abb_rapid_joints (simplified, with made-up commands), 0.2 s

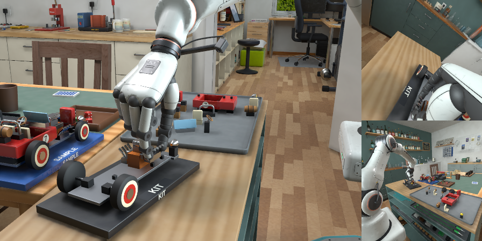R joints -33 32 81 22 53 -81, 582 462 835, 0 -3 -100, 19 98 -3, 17, tips 21 39 176, 21 91 178, 9 64 89, -14 61 79, -31 59 72. Torso joints 363. Base. Camera 292 1183 1137, 30 -91 -30, -95 -31 1
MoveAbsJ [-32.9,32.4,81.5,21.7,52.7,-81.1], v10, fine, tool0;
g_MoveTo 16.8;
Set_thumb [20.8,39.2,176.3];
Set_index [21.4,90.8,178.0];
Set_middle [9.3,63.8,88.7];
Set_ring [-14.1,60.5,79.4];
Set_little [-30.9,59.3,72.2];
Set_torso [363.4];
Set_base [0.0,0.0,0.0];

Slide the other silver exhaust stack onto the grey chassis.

MoveAbsJ [-32.8,32.6,82.6,23.5,50.9,-82.2], v50, fine, tool0;
g_MoveTo 1.8;
Set_thumb [22.4,53.5,173.6];
Set_index [22.9,77.7,174.8];
Set_middle [9.2,63.9,88.7];
Set_ring [-14.3,60.9,78.9];
Set_little [-30.3,59.2,72.3];
Set_base [-0.1,0.1,0.0];
